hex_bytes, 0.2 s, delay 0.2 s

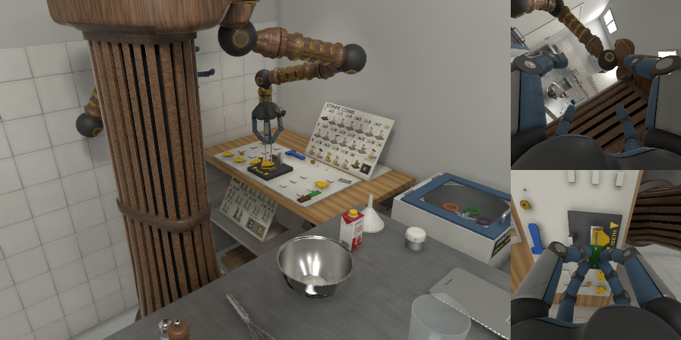R 44 670 1713, 5 100 -1, -100 5 4, 22, tips 0 -24 178, 18 6 178, 4 18 177, -25 -6 178. L -258 327 1669, 66 -30 -69, 3 -90 43, 138, tips 0 79 179, 78 0 179, 0 -79 179, -78 0 179. Base. Camera 1714, -1 44 90, 100 2 0

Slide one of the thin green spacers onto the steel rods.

7FC81999C7EC7F7802F618008008008008008008008008008008008008008008008008008004B0800800800800800800800800800800800800800800800
